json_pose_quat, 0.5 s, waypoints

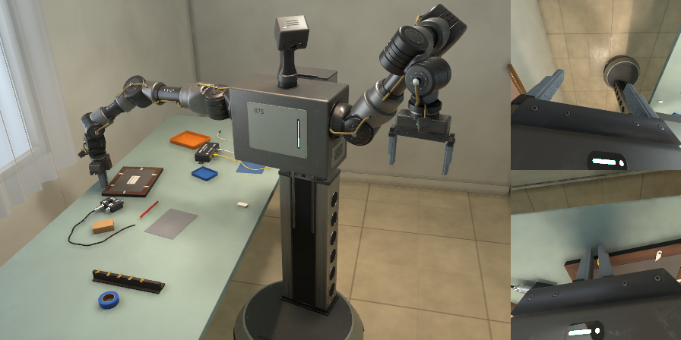R 179 -819 20, 0 0 -100, -93 -36 0, 10. L 385 502 497, 0 0 -100, 0 -100 0, 110. Base. Camera 1454 713 1048, -75 -46 -47, -50 87 -5
{"right": {"position": [0.179, -0.819, 0.020], "rotation": [0.001, 0.825, -0.565, -0.002], "gripper": 0.010}, "left": {"position": [0.385, 0.502, 0.497], "rotation": [0.000, -1.000, 0.000, 0.000], "gripper": 0.110}, "base": [0.000, 0.000, 0.000]}

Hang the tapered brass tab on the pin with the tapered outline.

{"right": {"position": [0.177, -0.823, 0.019]}, "base": [0.000, 0.000, -0.001]}
